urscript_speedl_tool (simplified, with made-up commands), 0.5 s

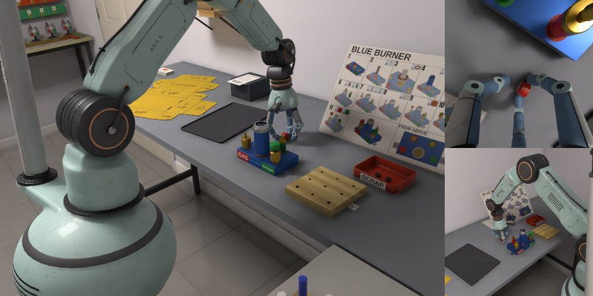R 152 524 1047, 7 99 -11, -62 13 77, 35, tips 0 -26 146, 22 12 146, -22 13 147. Base. Camera 1404, -4 46 88, 100 9 0

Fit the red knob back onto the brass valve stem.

speedl(in_tool([-0.002, -0.001, 0.003, -0.21, 0.00, 0.00]), a=5)
rq_move(193)
set_thumb([0.000, 0.000, 0.000])
set_index([0.000, 0.000, 0.000])
set_middle([0.000, 0.000, 0.000])
set_base([0.000, 0.000, 0.000])
